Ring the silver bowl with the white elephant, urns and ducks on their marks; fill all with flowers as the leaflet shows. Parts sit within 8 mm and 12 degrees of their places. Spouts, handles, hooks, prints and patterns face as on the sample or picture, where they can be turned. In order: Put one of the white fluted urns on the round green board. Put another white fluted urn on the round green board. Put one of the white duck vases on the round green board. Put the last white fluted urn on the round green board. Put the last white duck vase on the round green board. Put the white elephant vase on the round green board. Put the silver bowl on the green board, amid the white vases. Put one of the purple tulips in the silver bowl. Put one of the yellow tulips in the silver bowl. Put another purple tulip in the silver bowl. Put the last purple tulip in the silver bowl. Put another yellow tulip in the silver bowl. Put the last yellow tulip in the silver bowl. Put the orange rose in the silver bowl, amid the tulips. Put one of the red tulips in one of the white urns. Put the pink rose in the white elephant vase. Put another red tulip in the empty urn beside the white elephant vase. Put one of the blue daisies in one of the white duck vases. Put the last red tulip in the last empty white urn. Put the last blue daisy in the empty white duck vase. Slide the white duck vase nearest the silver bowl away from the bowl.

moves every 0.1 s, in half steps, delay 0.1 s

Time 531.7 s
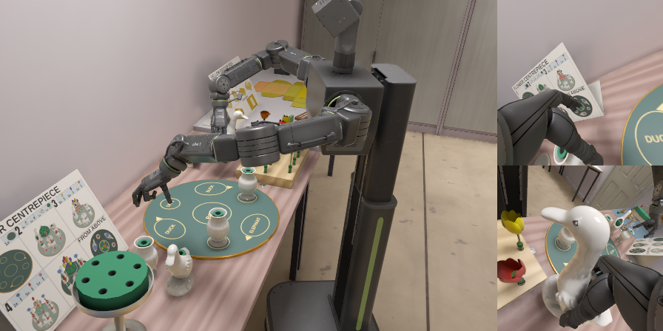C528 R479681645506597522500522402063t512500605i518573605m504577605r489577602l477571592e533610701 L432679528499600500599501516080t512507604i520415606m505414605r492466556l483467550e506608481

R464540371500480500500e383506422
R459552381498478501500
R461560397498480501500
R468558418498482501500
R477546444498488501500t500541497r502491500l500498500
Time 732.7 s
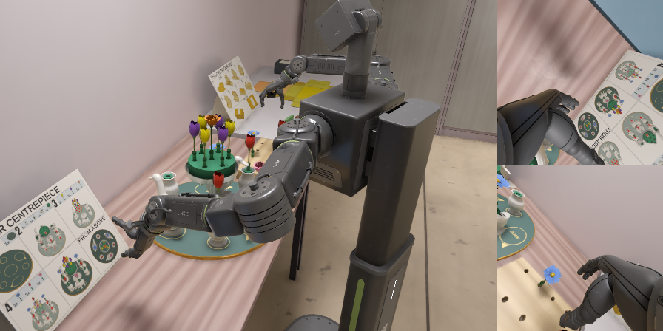C528 R529659680499600498403500523067t512499604i520579605m505579605r492534555l482533550e617609644 L421672476417522551482402512081t513512603i517409604m504408605r489408602l477410584e507609416

R566576562504516499500
R548570542502514499500e506514500
R528548523
hold
hold
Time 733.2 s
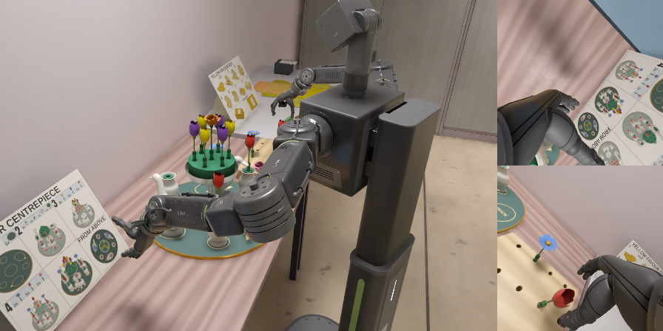C528 R540672691500600500405500532067t512499604i520579605m505579605r492534555l482533550e621613643 L421672476417522551482402512081t513512603i517409604m504408605r489408602l477410584e507609416

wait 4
R499500498
hold
hold
hold
R503522495t500504500i500498500m500497500
R502544493t500506500i500496500m500495500
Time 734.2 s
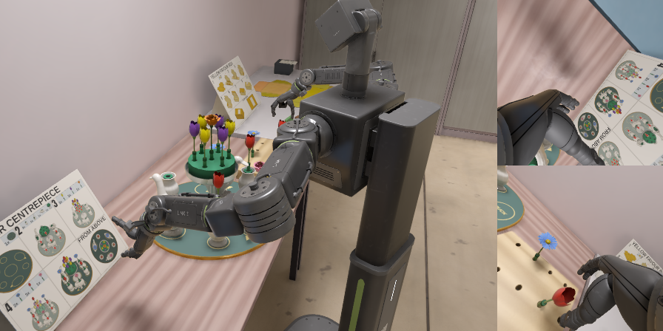C528 R540673691500600500405500533067t512499604i520579605m505579605r492534555l482533550e621613643 L421672476417522551482402512081t513512603i517409604m504408605r489408602l477410584e507609416

R502554493t500506500i500496500m500495500
R501550496t500506500i500496500m500495500
R501532498t500506500i500496500m500495500
Rt500505500i500495500m500495500
Rt500505500i500495500m500495500
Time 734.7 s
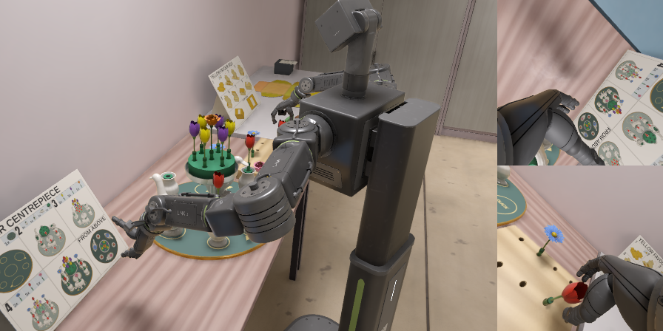C528 R540682690500600500405500533052t512508604i520573605m505571605r492534555l482533550e620616643 L421672476417522551482402512081t513512603i517409604m504408605r489408602l477410584e507609416

Rt500505500i500495500m500495500
Ri500495500m500495500
Rt500504500i500495500m500495500
Rt500504500i500495500m500495500
Rt500504500i500495500m500495500
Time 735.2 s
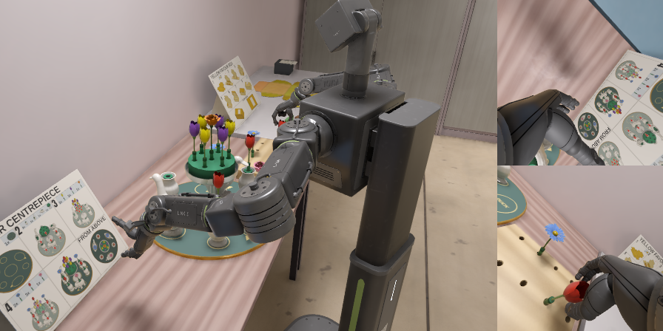C528 R540682690500600500405500533038t512514604i520565605m505563605r492534555l482533550e620616643 L421672476417522551482402512081t513512603i517409604m504408605r489408602l477410584e507609416

Rt500504500i500494500m500495500
Rt500504500i500494500m500496500
Rt500501500i500494500m500498500
Rt500499500i500494500m500501500
R502500499i500494500
